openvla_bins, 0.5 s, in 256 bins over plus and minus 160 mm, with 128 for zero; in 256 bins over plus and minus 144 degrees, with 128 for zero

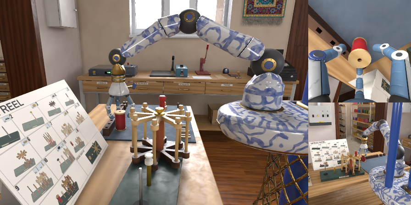R -155 52 968, -1 96 28, 30 27 -91, 69, tips 0 -43 146, 36 21 146, -37 21 146. Base. Camera 405, 0 -96 -28

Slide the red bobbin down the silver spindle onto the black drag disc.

128 128 127 128 128 128 106 128 132 128 125 126 128 131 126 128 128 128 128
